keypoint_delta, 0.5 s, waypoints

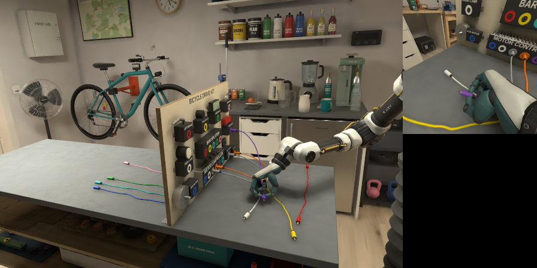R 198 541 933, -9 87 -48, -98 0 19, 1, tips 18 35 106, 19 56 108, 6 45 63, -10 42 57, -22 42 51. Base. Camera 560, -2 29 96, 100 5 0

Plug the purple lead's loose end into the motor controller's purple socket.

R494461524472498503484500510t501511494i502490494m500500500r500500500l500500500 B500500500
